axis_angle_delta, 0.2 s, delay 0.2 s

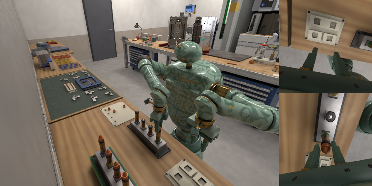R 445 117 152, 0 0 -100, -92 -40 0, 29. L 424 339 209, 0 -1 -100, 1 -100 1, 40. Base. Camera 865 565 700, -49 -73 -48, -82 57 -2

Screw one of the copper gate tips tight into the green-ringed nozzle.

right position: 0.0 0.0 -0.1; rotation: 0.00 0.00 1.00 23.6
left position: 0.0 0.0 0.0
base: 0.0 0.0 0.0
